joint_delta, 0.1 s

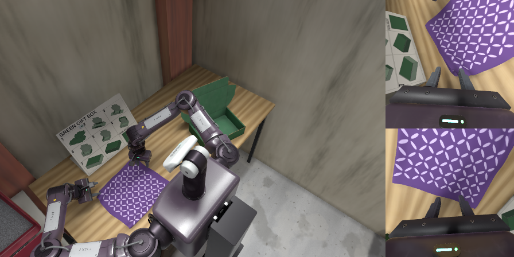R joints 106 21 -123 94 -62 12 42, 493 -99 867, 0 0 -100, 87 49 0, 44. L joints 87 48 -105 83 -44 24 4, 569 154 867, 11 -58 -81, -77 46 -43, 44. Torso joints 707. Base. Camera -177 302 2073, 40 -50 -77, -77 -64 1

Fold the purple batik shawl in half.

R510503501554505485463500 L529455475494470488469500
